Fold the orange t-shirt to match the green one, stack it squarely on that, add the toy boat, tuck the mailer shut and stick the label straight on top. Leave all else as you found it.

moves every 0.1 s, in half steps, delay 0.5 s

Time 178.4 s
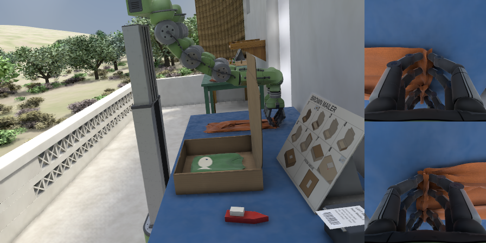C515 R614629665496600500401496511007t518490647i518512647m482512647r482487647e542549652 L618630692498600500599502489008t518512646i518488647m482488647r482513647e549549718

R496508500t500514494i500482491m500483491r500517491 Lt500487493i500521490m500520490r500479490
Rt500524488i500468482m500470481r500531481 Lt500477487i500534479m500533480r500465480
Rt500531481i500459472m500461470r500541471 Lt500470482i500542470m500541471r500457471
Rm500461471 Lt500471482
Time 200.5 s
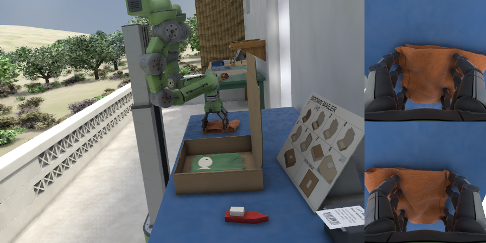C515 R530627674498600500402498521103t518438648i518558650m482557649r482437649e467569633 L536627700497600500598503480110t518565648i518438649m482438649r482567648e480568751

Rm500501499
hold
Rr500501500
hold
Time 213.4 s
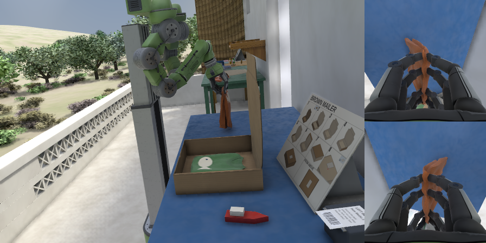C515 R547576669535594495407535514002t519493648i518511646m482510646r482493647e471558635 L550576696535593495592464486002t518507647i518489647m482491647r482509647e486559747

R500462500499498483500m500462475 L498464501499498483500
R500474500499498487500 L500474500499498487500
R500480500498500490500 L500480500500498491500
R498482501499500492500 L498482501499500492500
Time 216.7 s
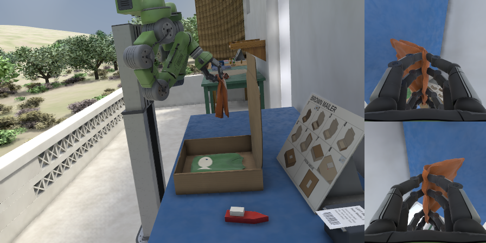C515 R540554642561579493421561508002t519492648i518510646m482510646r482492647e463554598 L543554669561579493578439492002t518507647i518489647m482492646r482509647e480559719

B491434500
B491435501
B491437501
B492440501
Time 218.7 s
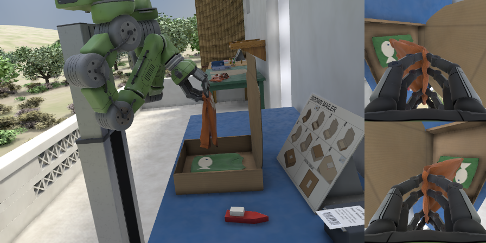C515 R515554539561579494421561508002t519492648i518510646m482510646r482492647e438554499 L517554566561579494578439492002t518507647i518489647m482492646r482509647e455559620

hold
hold
hold
hold
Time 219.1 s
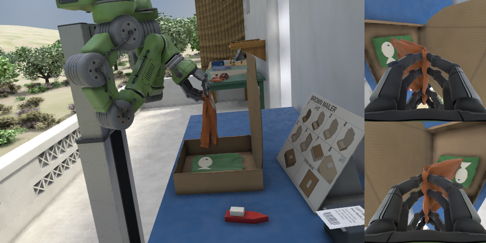C515 R515554540561579494421561508002t519492648i518510646m482510646r482492647e438554499 L517554567561579493578439492002t518507647i518489647m482492646r482509647e455559620

hold
hold
hold
R504502500e503510507 L504502500
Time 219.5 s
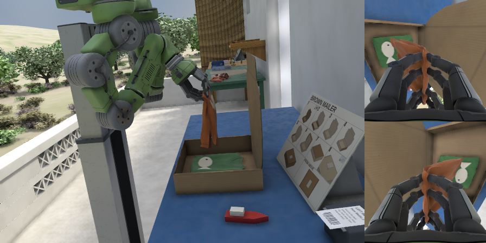C515 R515554540561579494421561508002t519492648i518510646m482510646r482492647e438554499 L517554567561579494578439492002t518507647i518489647m482492646r482509647e455559620

R510504498 L511502500
R514504496 L513502501
R514504498 L515504500
R523508498499500498500 L523508498
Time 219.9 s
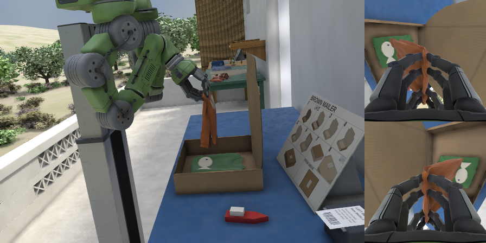C515 R515554540561579494421561508002t519492648i518510646m482510646r482492647e438554499 L517554567561579494578439492002t518507647i518489647m482492646r482509647e455559620

R533510496 L534510498499498498500
R538512496501500497500 L539512498
R538512496501500497500 L538512496499500498500
R538514496 L538512496
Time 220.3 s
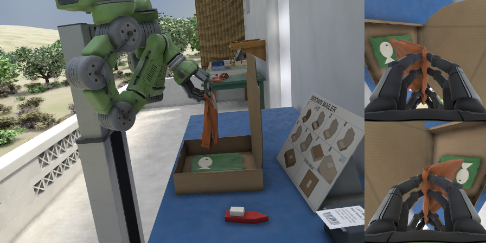C515 R517554539561579494421561508002t519492648i518510646m482510646r482492647e439556501 L520554567561579493579439492002t518507647i518489647m482492646r482509647e456560619

R538514496498500496500 L538514496500500496500
R538516496 L538516496
R538520496 L536520497
R538522496501500497500 L538522496499500498500
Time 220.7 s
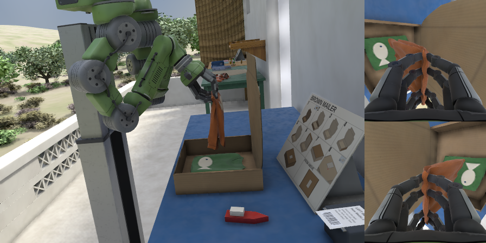C515 R524556539562579494422562508002t519492648i518510646m482510646r482492647e441558505 L527556567561579494578438492002t518507647i518489647m482492646r482509647e457562615

R538520496 L538522496
R538520496 L538522496
R536522497499500498500 L536522497498500496500
R531526497 L532526499
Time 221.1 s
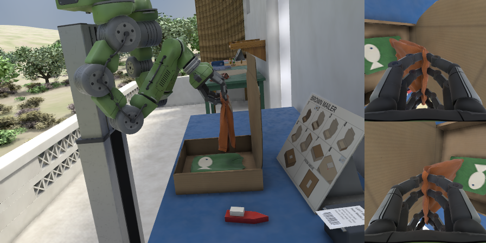C515 R531559538563578493423563508002t519492648i518510646m482510646r482492647e445561509 L534559566563578494577437492002t518507647i518489647m482492646r482509647e459564611

R527530497 L526528499
R523530498 L523530498
R522530499 L523530497
R514526498 L516526497
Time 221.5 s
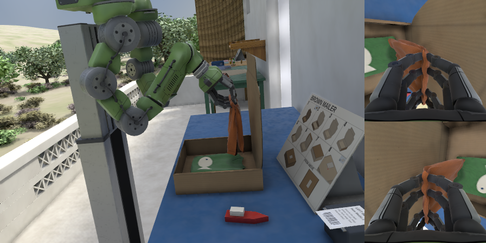C515 R540563537563577494423563508002t519492648i518510646m482510646r482492647e448563512 L542563565563577494577437492002t518507647i518489647m482492646r482509647e462566608

R508522499 L508520499
R504518500 L504518500
R504516500499500498500 L503516501
R504514498 L503516501
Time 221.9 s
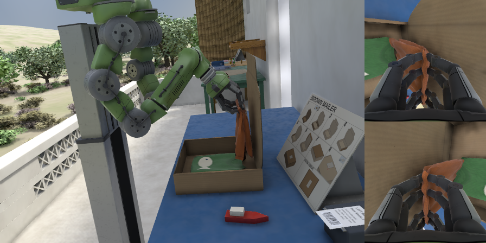C515 R547570536563577493423564508002t519492648i518510646m482510646r482492647e450566513 L549570564564577493576436493002t518507647i518489647m482492646r482509647e463568608

R502512499 L502512499
hold
hold
L498502501
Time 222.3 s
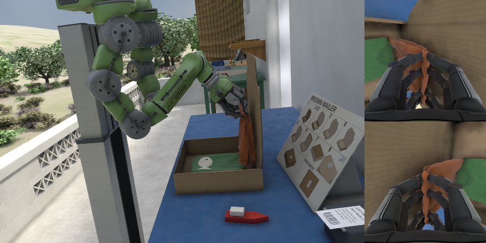C515 R549574536564577493423564508002t519492648i518510646m482510646r482492647e450567513 L552574564564577493576436493002t518507647i518489647m482492646r482509647e463569608

hold
hold
hold
hold
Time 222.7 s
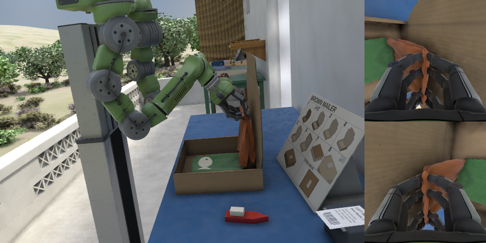C515 R549576536564577493424564508002t519492648i518510646m482510646r482492647e450568512 L552576564564577493576436493002t518507647i518489647m482492646r482509647e462569609

hold
R497502499 L497500499
hold
hold
